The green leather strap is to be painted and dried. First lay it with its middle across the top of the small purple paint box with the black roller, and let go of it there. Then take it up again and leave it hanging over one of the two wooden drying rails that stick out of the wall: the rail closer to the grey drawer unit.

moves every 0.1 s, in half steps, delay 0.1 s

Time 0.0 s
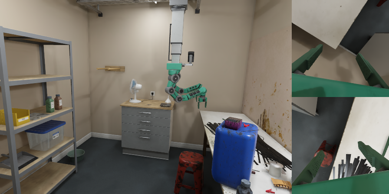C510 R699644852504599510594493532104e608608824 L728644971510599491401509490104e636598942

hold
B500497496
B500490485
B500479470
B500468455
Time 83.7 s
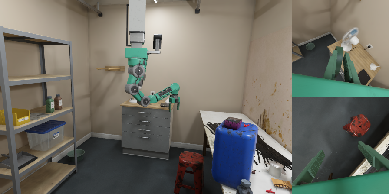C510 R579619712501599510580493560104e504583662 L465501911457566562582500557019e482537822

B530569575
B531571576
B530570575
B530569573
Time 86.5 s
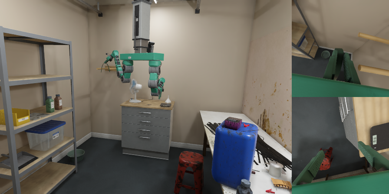C510 R553619880494599509520493598104e531583788 L335501953427566517523500597019e410537896

hold
hold
hold
hold
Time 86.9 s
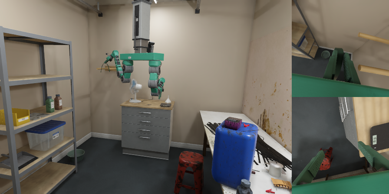C510 R553619880494599509520493598104e531583788 L335501953427566517523500597019e410537896

hold
hold
hold
hold
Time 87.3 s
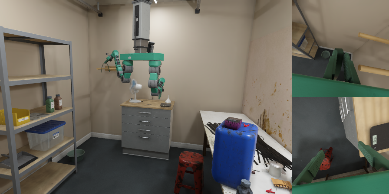C510 R553619880494599509520493598104e531583788 L335501953427566517523500597019e410537896

hold
hold
hold
L504504515
L508508533
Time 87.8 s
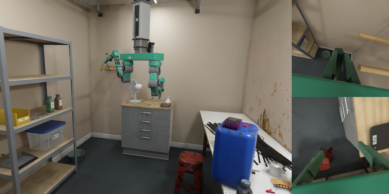C510 R553619880494599509520493598104e531583788 L335501953427566517523500597019e410537896

L514514556
L516516570
L521520585500498500500
L523522597
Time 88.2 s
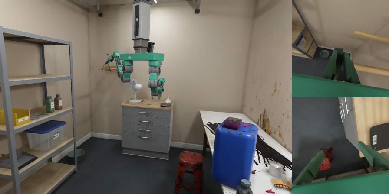C510 R553619880494599509520493598104e531583788 L338504964427566517523501597019e412536900

L527526606
L525526603
L524524595502500502500
L521522587
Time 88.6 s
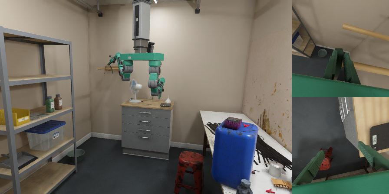C510 R553619880494599509520493598104e531583788 L343509986427566516522501598019e415531911

L520522577502500500500
L515522566
L512522554
L509522543
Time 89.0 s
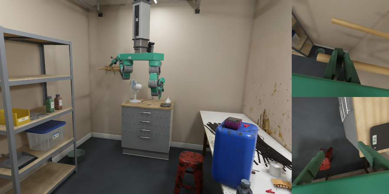C510 R553619881494599509520493598104e531583788 L346513999426566516521500598019e417528917

L507522529
L504520519
L501514508
hold
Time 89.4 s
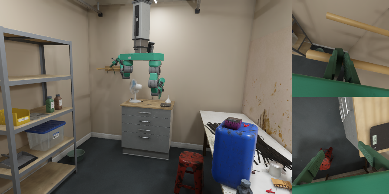C510 R553619880494599509520493598104e531583788 L347517999426566516522500598019e418528918

hold
hold
hold
hold
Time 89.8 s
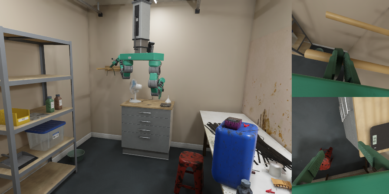C510 R553619880494599509520493598104e531583788 L347517999426566516522500598019e418528918

hold
hold
hold
hold
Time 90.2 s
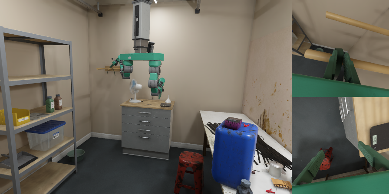C510 R553619880494599509520493598104e531583788 L347517999426566516522500598019e418528918

hold
hold
hold
hold
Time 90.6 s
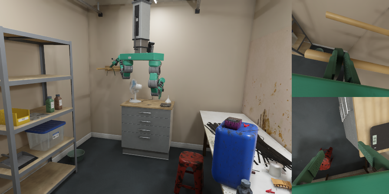C510 R553619880494599509520493598104e531583788 L347517999426566516522500598019e418528918

hold
L500504500
L500508500
L500510500
L500508500500500500521
hold
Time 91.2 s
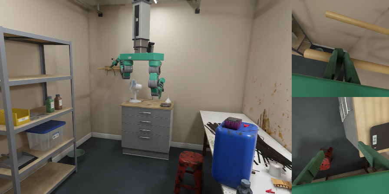C510 R553619880494599509520493598104e531583788 L347518999426566516522500598019e418529918

hold
hold
hold
hold
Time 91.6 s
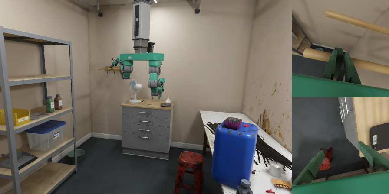C510 R553619880494599509520493598104e531583788 L347519999426566516522500598027e418529918

hold
hold
L500498498
L506484497
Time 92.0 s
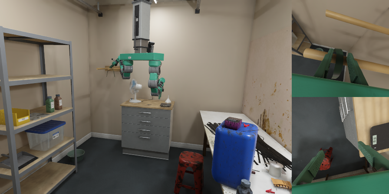C510 R553619880494599509520493598104e531583788 L347519999426566516522500598040e418529918

L515468494
L526452483
L532450465500500500540
L539458436500500500540
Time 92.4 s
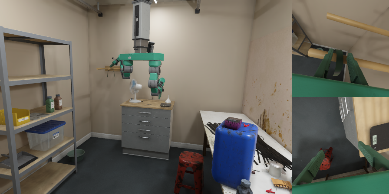C510 R553619881494599509520493598104e531583788 L350512999426566517522500598040e419527917

L544470412500500500540
L545480402500500500540
L541482404498498500540
L535484415498498500540
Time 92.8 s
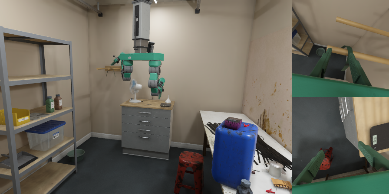C510 R553619880494599509520493598104e531583788 L359506985426565518523499597058e423534909

L532486425498498500540
L529490435498498498533
L524490446
L519490456
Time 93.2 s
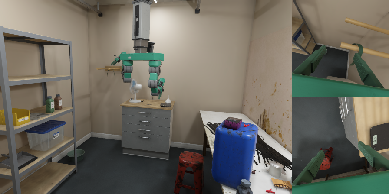C510 R553619880494599509520493598104e531583788 L365504971426565517522500598093e426536903

L514494467
L508498481
hold
L500500498500500500500
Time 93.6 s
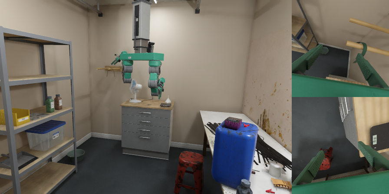C510 R553619880494599509520493598104e531583788 L367503965426566516522500598104e427537900

hold
hold
hold
hold
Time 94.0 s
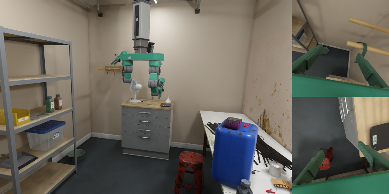C510 R553619880494599509520493598104e531583788 L367503965426566516522500598104e427537900

hold
hold
hold
hold
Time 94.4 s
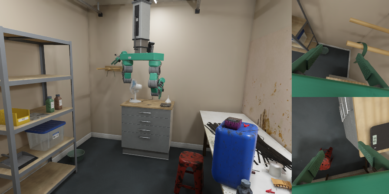C510 R553619880494599509520493598104e531583788 L367502965426566516522500598104e427537900

hold
hold
hold
hold
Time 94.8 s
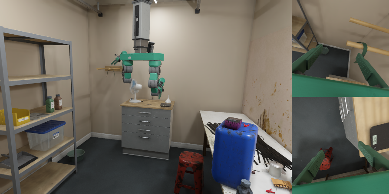C510 R553619880494599509520493598104e531583788 L367502965426566516522500598104e427537900

done
